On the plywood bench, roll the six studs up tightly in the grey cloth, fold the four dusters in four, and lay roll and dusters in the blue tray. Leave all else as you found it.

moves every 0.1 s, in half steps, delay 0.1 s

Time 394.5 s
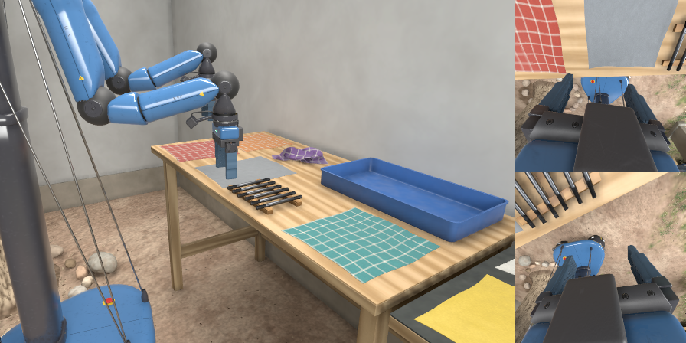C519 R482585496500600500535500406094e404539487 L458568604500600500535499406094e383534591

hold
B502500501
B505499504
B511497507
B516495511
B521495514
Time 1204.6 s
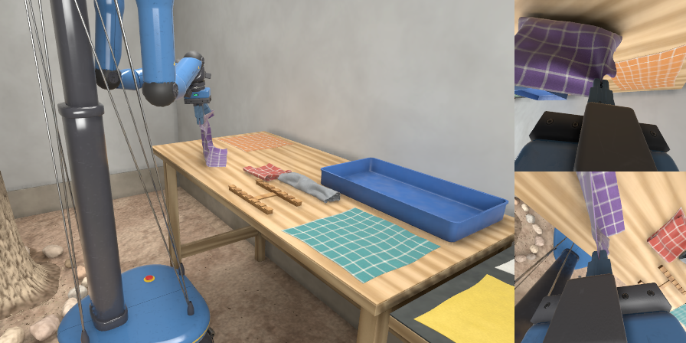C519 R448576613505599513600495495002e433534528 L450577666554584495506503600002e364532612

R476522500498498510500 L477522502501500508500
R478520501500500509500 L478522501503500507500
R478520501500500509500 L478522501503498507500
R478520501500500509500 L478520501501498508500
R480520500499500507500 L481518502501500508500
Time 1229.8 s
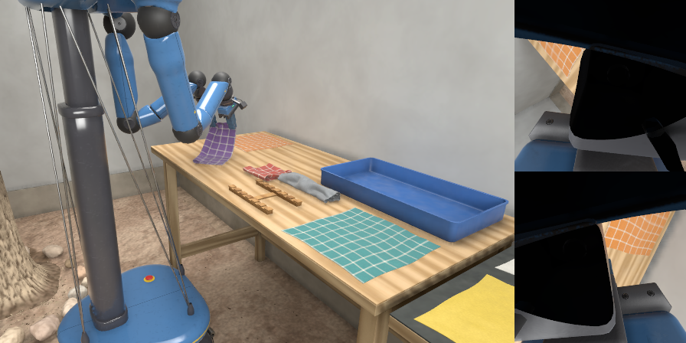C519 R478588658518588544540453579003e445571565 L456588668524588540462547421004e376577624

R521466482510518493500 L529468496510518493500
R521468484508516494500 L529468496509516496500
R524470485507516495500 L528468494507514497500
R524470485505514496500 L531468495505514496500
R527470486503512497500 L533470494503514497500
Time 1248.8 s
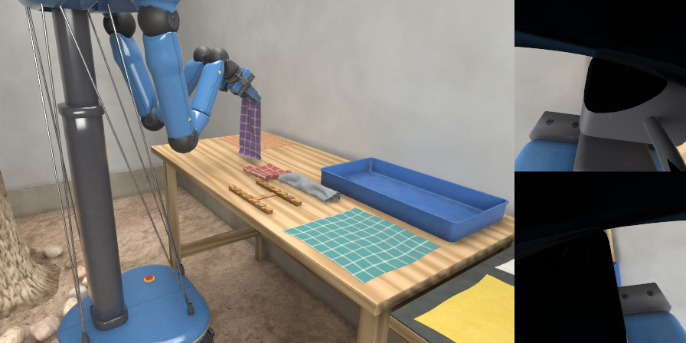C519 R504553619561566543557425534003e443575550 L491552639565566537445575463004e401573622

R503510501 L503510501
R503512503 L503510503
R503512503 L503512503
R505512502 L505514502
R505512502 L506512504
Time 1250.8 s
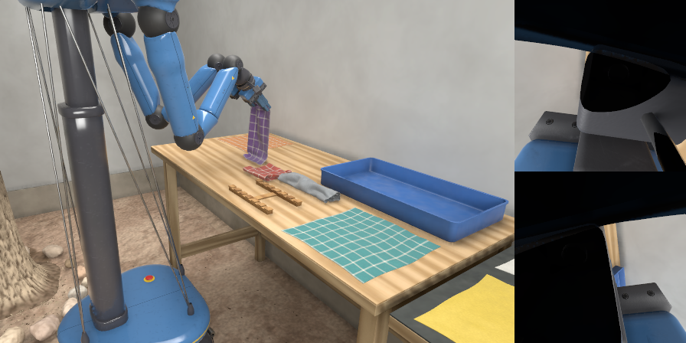C519 R514563626556572540562431538003e447574553 L501562646561572534440570460004e404572624

R517512510498500505500 L518514512497500503500
R518516512 L518516512497500503500
R519518514497500503500 L518516512498500505500
R519518514497500503500 L518518512498500505500
R521518513498500505500 L521518513497500503500
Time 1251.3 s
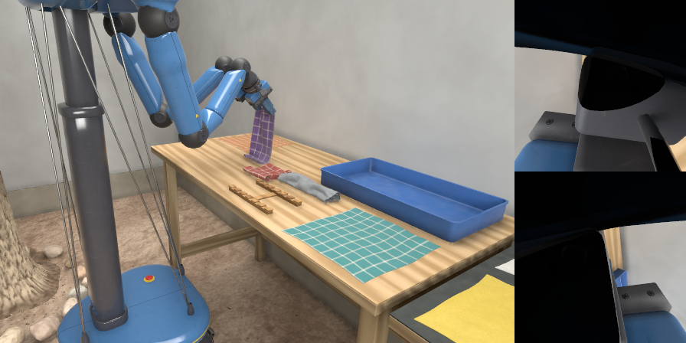C519 R519567629554575539564434539003e451573556 L505566649558575533438566459004e408571626

R521520513498500505500 L522520515497500503500
R521520513496500506500 L522522515496500506500
R521522513 L522522515496500506500
R522522515497500503500 L522522515497500503500
R522524515496500506500 L521522513497500503500
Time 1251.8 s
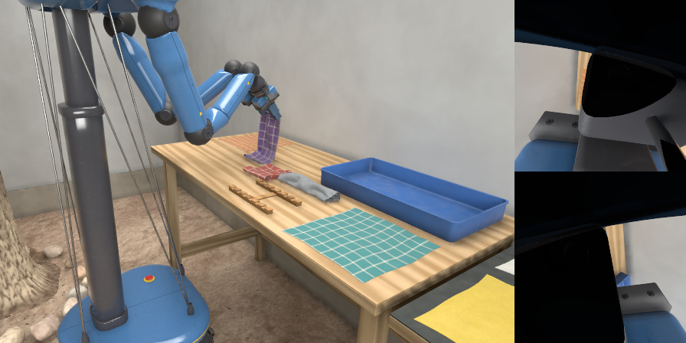C519 R526573633550579536567439541003e455571559 L512573653554579530434561456004e413569628

R521524513 L521522513498500505500
R521522513497500503500 L522522515498500505500
R521522513497500503500 L521522513497500503500
R519522514498500505500 L519522514497500503500
R518520512498500505500 L518522512498502505500
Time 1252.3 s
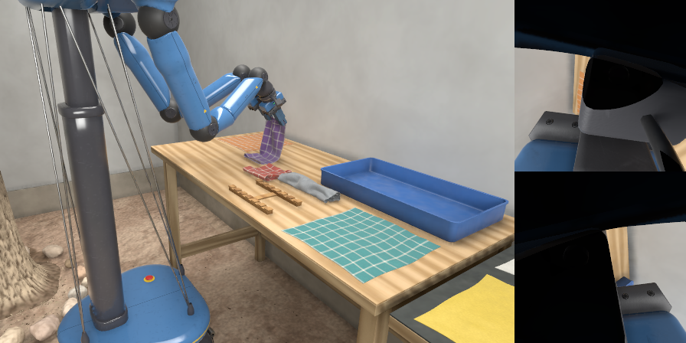C519 R532580637546582534570443543003e459569563 L518579657550582528432557455004e417567630

R517520510497500503500 L518520512498502505500
R517520510497500503500 L518520512497500503500
R516518511497500503500 L516518511497500503500
R516516511497500503500 L515516509497500503500
R513514510 L512516508
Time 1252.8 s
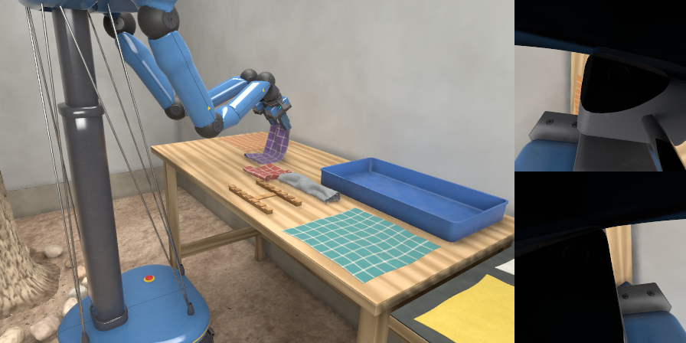C519 R537586640542585531572447545003e462566566 L523585660547585526429553454004e422564632

R511514506499500503500 L512514508499500503500
R509512505499500503500 L510510507499500503500
R509510505 L509508505
L503506503498500501500
hold
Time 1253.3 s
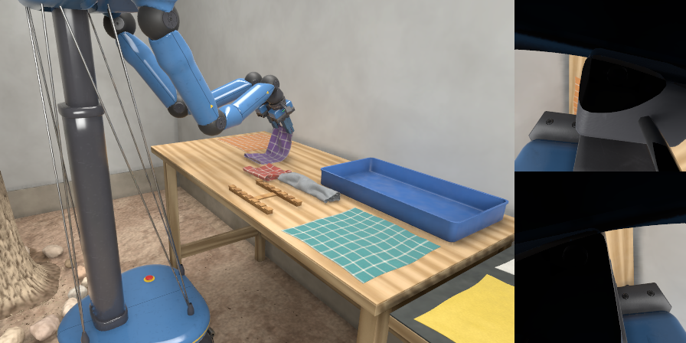C519 R540589642541586530573449545003e465564568 L526588662545586525428551453004e425562633

R500498500
hold
hold
hold
R495502498 L497504499502500499500
R488506497500502500500 L492508497502502499500
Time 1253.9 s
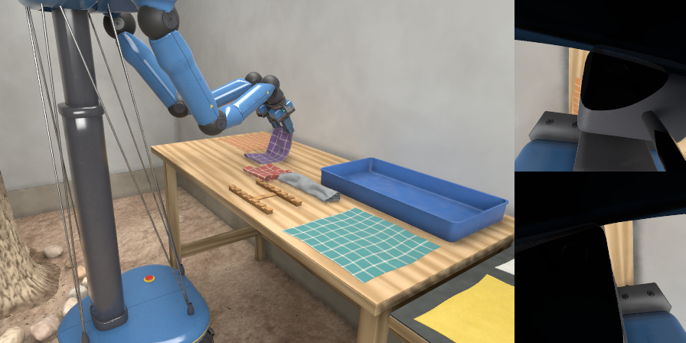C519 R540589642541586531573449545003e465564568 L526588662545586524428551453004e425562633

R482510495502504499500 L486510497504504500500
R480510494501504497500 L483512496504504498500
R477512493501504497500 L482516495504504498500
R476514491503504497500 L481518495504504498500
R475518489503506497500 L481518495505504498500
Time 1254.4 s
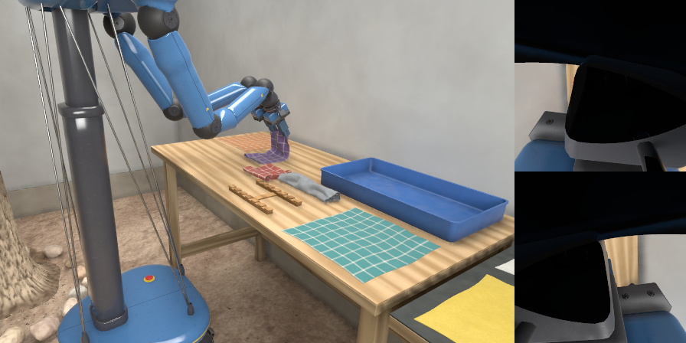C519 R534592640543585530574447542003e461567565 L522592661547584525427553457004e420565632

R475516489503504497500 L480518494505502498500
R477516488503502497500 L482518493503502497500
R479516487501502497500 L483518490503502497500
R482516488502502495500 L483518490503500497500
R483516490 L483516492503500497500
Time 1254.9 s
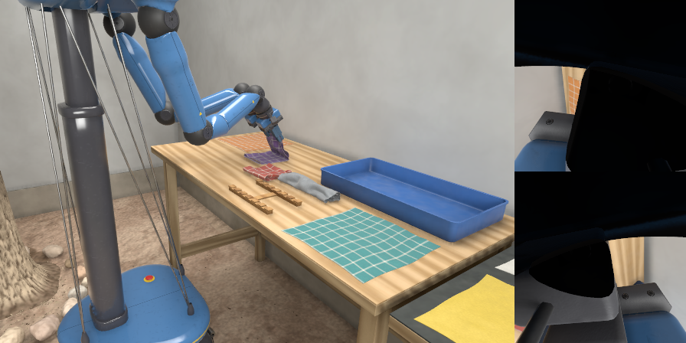C519 R528597637547583531573444538003e454571559 L517597659550582527428557461004e412569630

R482516488503500497500 L483516492505500496500
R484514488504500494500 L483516490505500496500
R484516488502500495500 L482516488502500495500
R484516488503500497500 L483516490502500495500
R483516490505500496500 L483516490505500496500
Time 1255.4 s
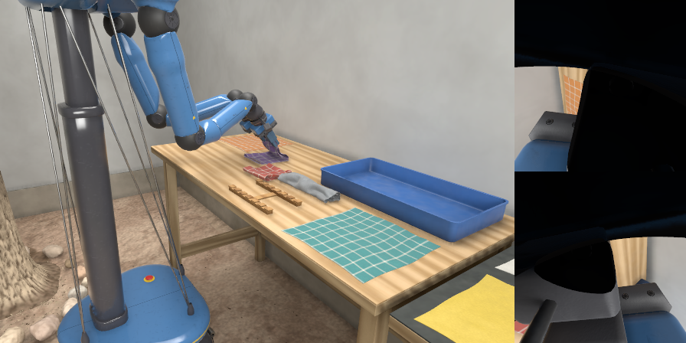C519 R523602634551580533571440537003e448574553 L512602656554579529431561462004e404572628

R483518490502500495500 L483518490505500496500
R484516489502500495500 L484516489502500495500
R484514489503500497500 L485514491502500495500
R485514491503500497500 L485514491503500497500
R487514490502500495500 L487514490503500497500
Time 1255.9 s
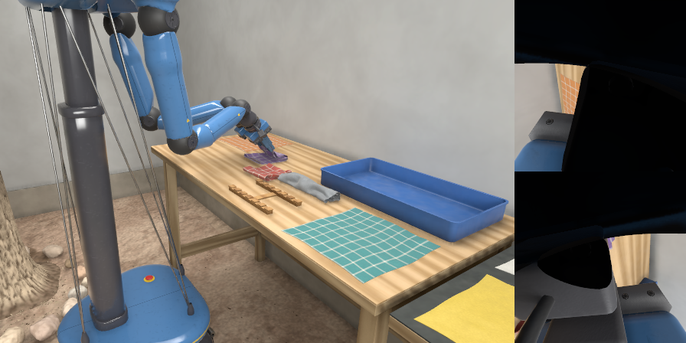C519 R519606632554576536568436535003e443576547 L508606653557576532433565464004e397575626

R487514490502500495500 L485516491503500497500
R485512491 L485514491503500497500
R485512491503500497500 L485514491503498497500
R487514490 L488512492
R488512492501502497500 L488512492501500497500
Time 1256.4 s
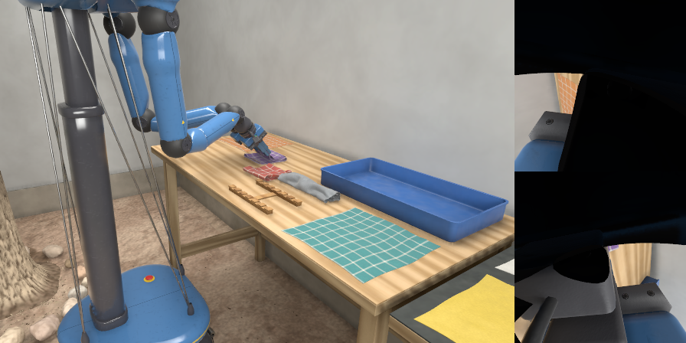C519 R515610629557573537566432534003e439577541 L504610651559573534436568465004e391576625

R488512492501502497500 L489512494503500497500
R490512491503500497500 L489510494
R490510493 L489510494501500497500
R490508493 L491508495
R491508495501500497500 L491508495502500499500
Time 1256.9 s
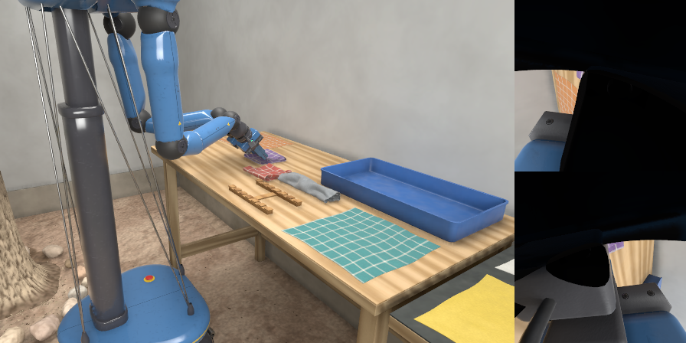C519 R512613627558572538564430532003e436577537 L501614649561571535438570466004e386576624

R493508494 L493508494502500499500
R493508494 L493508494
R494506496 L494506496501500497500
R497504497502500499500 L495504498
hold
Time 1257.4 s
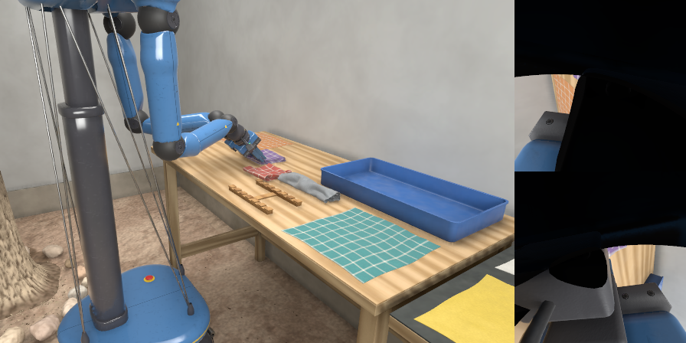C519 R510615626559571538563430532003e435577535 L499616648562570535438572467004e383577624

R499500498
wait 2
R501498502500500500504 L501498502500500500503
R503496501500500500508 L503496503500500500508
R503496501 L503496503
R503494501500500500506 L503496501500500500511
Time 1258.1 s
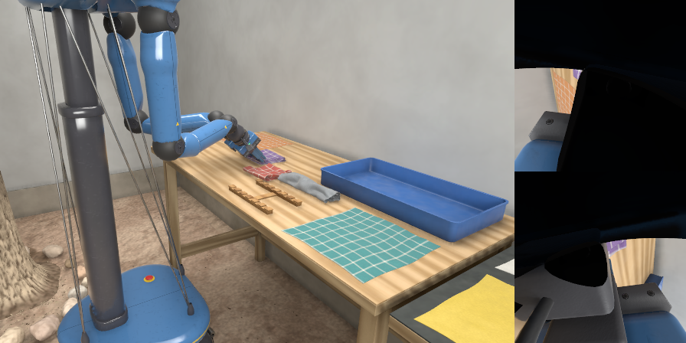C519 R511615626559570539563429531009e435577535 L500615648562570535439572467004e383577624

R503494501 L503496501
R501496502 L503496501
R498498501 L499496498
R497498497 L495496498
R494498496 L492498497
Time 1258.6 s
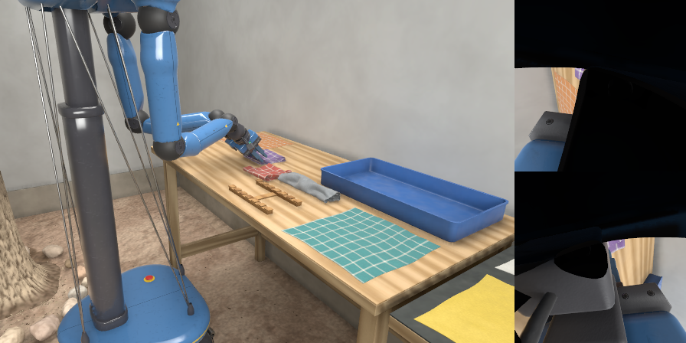C519 R511614626559570539563429531015e435577535 L500614648562570535439572467015e384577624

R489498494 L489500494
R486498493 L486500493
R483498492 L483500492
R481500491 L483500490
R483500490 L483498490
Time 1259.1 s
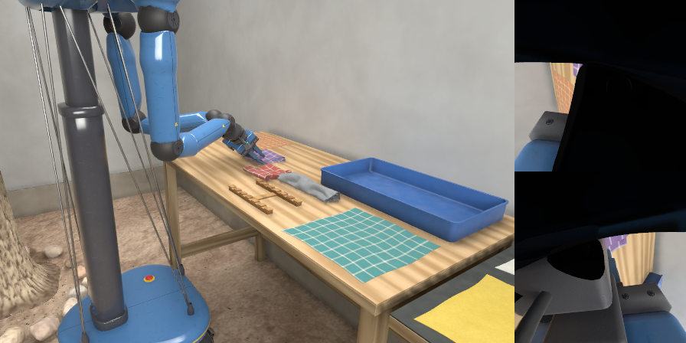C519 R508614625559570539563429531015e433577532 L497614647562570535439572467015e380577624

R483500490 L481500491
R483500490 L483500490
R483498492 L484498489
R485498491500500500503 L485498491501500502503
R484496489498500501500 L485496491499500503500
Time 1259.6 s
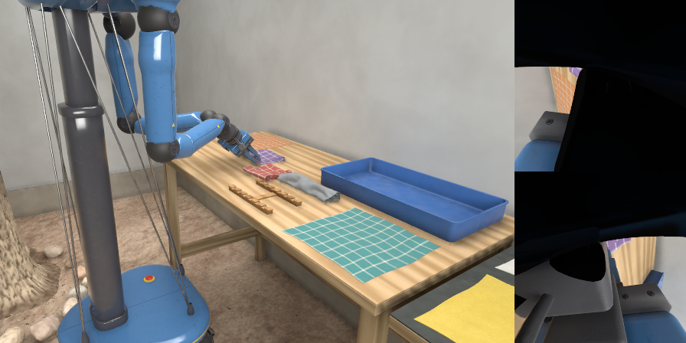C519 R503614622559570539563429531015e431577528 L492614644562570535439572467015e376577624

R485490491495500504508 L485490491497500503509
R486484493495500509500 L485484491495500509500
R488482492494500511508 L486482493492500512515
R488478492492500512500 L488480492492500512500
R488478492490500513504 L488480492492500512504
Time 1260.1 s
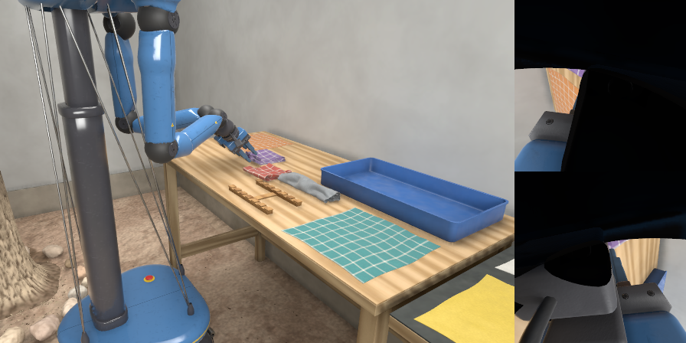C519 R499611619555575536567434534030e431577527 L488611641558575533434567465030e375577624

R490482493492500512500 L490480493494500511500
R493484494495500509500 L493484494495500509500
R495490498 L497492497496500506500
R497496499498500501500
hold
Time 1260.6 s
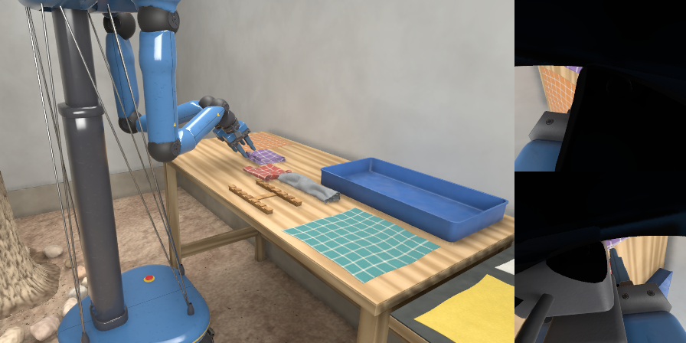C519 R497606618549581532572442537034e432577530 L486607640551581529429559462034e378577624

hold
hold
hold
R505498507499500503500 L500496509
R507494512 L500494520499500503500
R508490518497500503500 L499492529496498506500
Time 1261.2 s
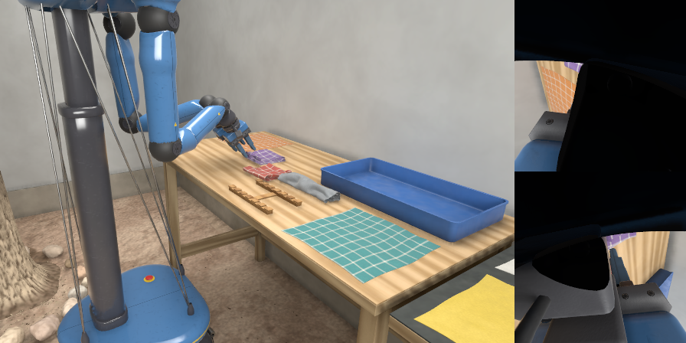C519 R497606619548582531573443538034e433577531 L486606641551581528428558461034e378577624

R510488522496498506500 L501490532496498506500
R512488523494498507500 L502488539496500506500
R513488525494500507500 L501486543494500507500
R514484531495500509500 L501484548495498509500
R514482533495498509500 L500484550495498509500
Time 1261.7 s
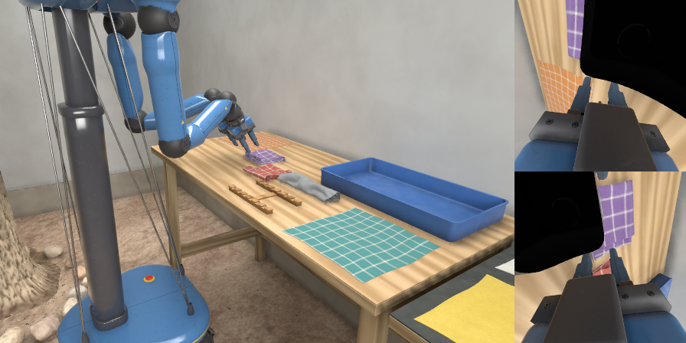C519 R500603625543586528576449541034e438577541 L486603652545586525425552458034e383577625

R517480534492498508500 L500482555493498510500
R518482536493500510500 L502480558493498510500
R519480539493500510500 L502480560494498511500
R519480539491498510500 L501480563494498511500
R519478539492498512500 L500478565494498511500
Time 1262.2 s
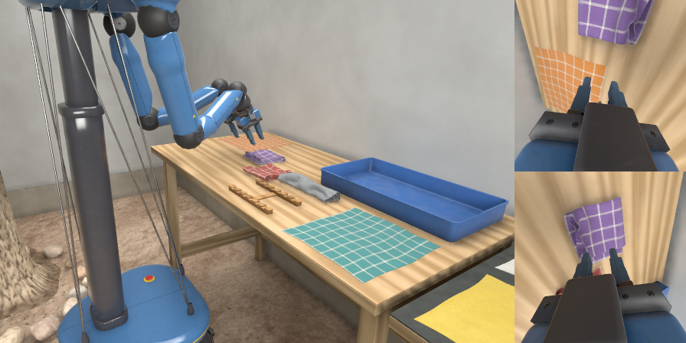C519 R505597635535591522579459545034e447573556 L486598667537591520421542454034e394575630

R520478541492498512500 L500480565494498511500
R518478542493498510500 L502478565494498511500
R518478542493498510500 L502478565492498512500
R520478541492498512500 L501478567492498512500
R520478541492498512500 L501478567494498511500
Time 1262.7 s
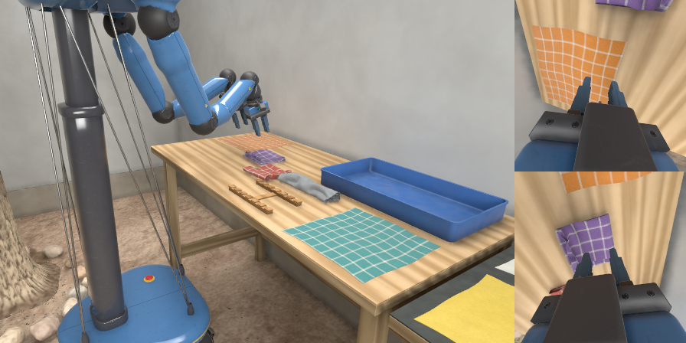C519 R511592647524596516582471549034e457565572 L487592686526596514418529451034e407570641

R520478541493498510500 L502478565494498511500
R519478539493500510500 L501478563494498511500
R519478538494500511500 L500478559494500511500
R518478536494498511500 L501480556496500511500
R515480535495498509500 L502480554496498511500
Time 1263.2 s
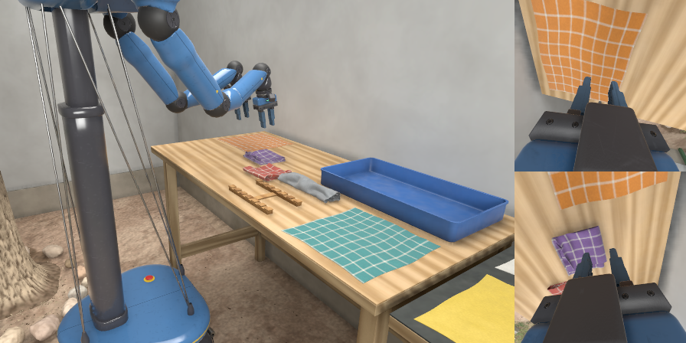C519 R516586658513599509584484552034e467552586 L487587703515598508416517449034e418561654

R514482533494498507500 L501482552495498509500
R514484531494498507500 L499482548495498509500
R512484527497500508500 L500484546497498508500
R512486523497500508500 L502486539496500506500
R511488521496498506500 L501488532496500506500
